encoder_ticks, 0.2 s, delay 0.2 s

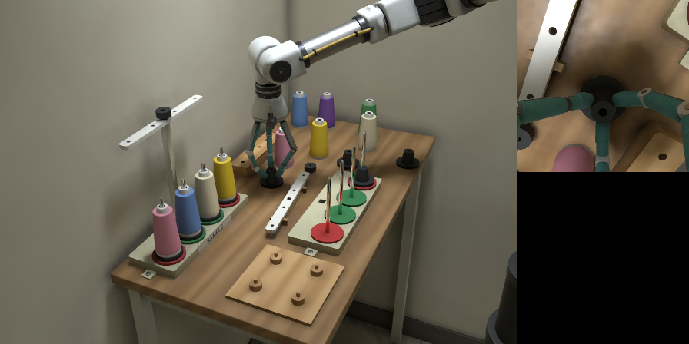R joints 68 33 -91 78 74 -73 42, 637 -207 31, 0 0 -100, 100 9 0, 22, tips 0 -17 199, 15 9 199, -15 8 199. Torso joints 460. Base. Camera -1 799 714, 48 -72 -50, -84 -54 -4
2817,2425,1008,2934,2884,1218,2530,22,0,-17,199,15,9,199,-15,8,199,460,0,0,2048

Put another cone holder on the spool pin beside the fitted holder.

2855,2499,1013,3083,2894,1168,2595,7,0,-10,197,5,3,195,-5,2,195,460,0,0,2048
